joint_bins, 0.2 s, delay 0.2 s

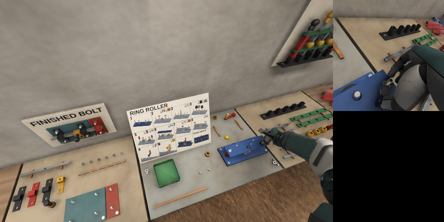R joints -33 51 85 5 19, 618 399 66, -6 20 -98, 95 31 0, 11, tips 18 29 107, 18 65 108, 7 44 72. Torso joints 625. Base. Head 66 49. Camera -28 244 773, 27 60 -76, 91 -41 0

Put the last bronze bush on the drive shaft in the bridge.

126 124 129 130 130 29 128 128 128 128 128 128 128 128 128 128 128 128 128 128 128
